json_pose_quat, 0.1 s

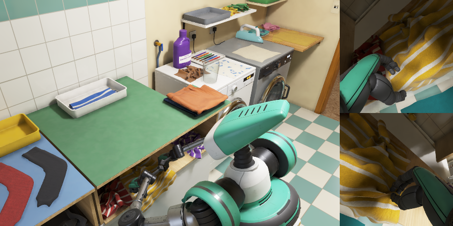R 656 -106 584, -1 -1 -100, 100 -1 -1, 0, tips 15 40 123, 24 54 125, 6 53 124, -10 43 56, -22 42 51. L 615 108 582, -8 -1 -100, -100 -4 8, 48, tips 15 -15 124, 24 -78 126, 6 -78 125, -10 -40 66, -21 -39 60. Base. Camera -230 716 1791, 59 -58 -55, -70 -72 0
{"right": {"position": [0.656, -0.106, 0.584], "rotation": [0.001, -0.709, -0.705, 0.008], "gripper": 0.000, "thumb": [0.015, 0.040, 0.123], "index": [0.024, 0.054, 0.125], "middle": [0.006, 0.053, 0.124], "ring": [-0.010, 0.043, 0.056], "little": [-0.022, 0.042, 0.051]}, "left": {"position": [0.615, 0.108, 0.582], "rotation": [0.032, 0.722, -0.690, -0.023], "gripper": 0.048, "thumb": [0.015, -0.015, 0.124], "index": [0.024, -0.078, 0.126], "middle": [0.006, -0.078, 0.125], "ring": [-0.010, -0.040, 0.066], "little": [-0.021, -0.039, 0.060]}, "base": [0.000, 0.000, 0.000]}

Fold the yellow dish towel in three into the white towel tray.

{"right": {"thumb": [0.017, 0.056, 0.117], "index": [0.022, 0.046, 0.122], "middle": [0.006, 0.046, 0.120], "ring": [-0.010, 0.042, 0.056]}, "left": {"position": [0.616, 0.107, 0.578], "thumb": [0.015, -0.014, 0.124]}}
